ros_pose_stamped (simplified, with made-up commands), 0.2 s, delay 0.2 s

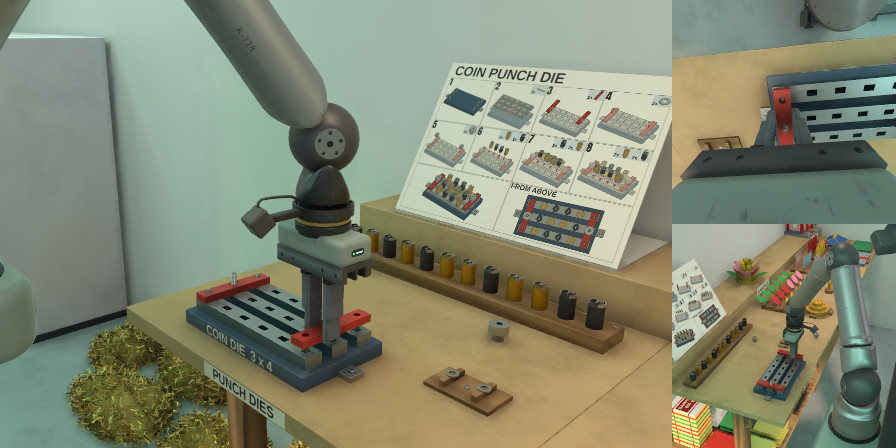R 366 -343 62, 0 0 -100, 1 100 0, 21. Base. Camera -116 -861 405, 67 69 -29, 72 -69 1
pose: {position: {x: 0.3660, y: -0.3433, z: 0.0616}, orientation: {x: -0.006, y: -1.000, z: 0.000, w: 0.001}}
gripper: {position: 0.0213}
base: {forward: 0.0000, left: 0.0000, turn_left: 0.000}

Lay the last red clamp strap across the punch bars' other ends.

pose: {position: {x: 0.3664, y: -0.3430, z: 0.0530}, orientation: {x: -0.006, y: -1.000, z: 0.000, w: 0.000}}
gripper: {position: 0.0003}
base: {forward: 0.0000, left: 0.0001, turn_left: 0.000}
